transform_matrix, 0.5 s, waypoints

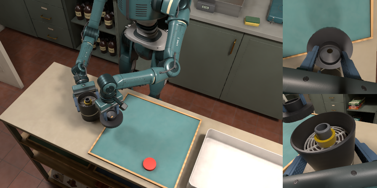R 565 55 917, 54 76 -35, 81 -58 -1, 95. L 576 212 989, 0 -1 -100, 95 -31 0, 50. Base. Camera 1044 696 1932, -53 -36 -77, -57 82 1
right matrix: 0.209 0.812 0.545 0.565 0.277 -0.583 0.764 0.055 0.938 -0.008 -0.347 0.917; gripper: 0.095
left matrix: 0.311 0.950 0.002 0.576 0.950 -0.311 -0.006 0.212 -0.005 0.004 -1.000 0.989; gripper: 0.050
base: 0.000 0.000 0.000

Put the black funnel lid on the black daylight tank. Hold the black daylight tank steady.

right matrix: 0.209 0.812 0.545 0.565 0.278 -0.583 0.763 0.055 0.938 -0.009 -0.347 0.917; gripper: 0.084
left matrix: -0.089 0.996 -0.005 0.577 0.996 0.089 -0.008 0.105 -0.008 -0.006 -1.000 1.023; gripper: 0.039
